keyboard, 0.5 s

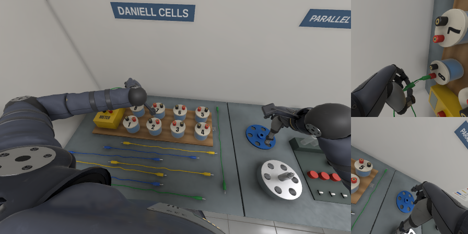R 339 416 258, 0 100 0, 35 0 94, 72, tips 15 -12 123, 15 106 124, 6 44 74, -10 40 67, -21 39 60. L -246 469 497, -76 59 26, -32 1 -95, 2, tips 17 -34 106, 18 -57 108, 7 -45 63, -10 -43 56, -22 -42 51. Base. Camera 643, 0 80 60, 100 0 0

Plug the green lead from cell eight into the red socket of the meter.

R> x1 L> a90 f12 s29 i7 e4 j17 x2 thumb 0 2 2 index 0 -2 2
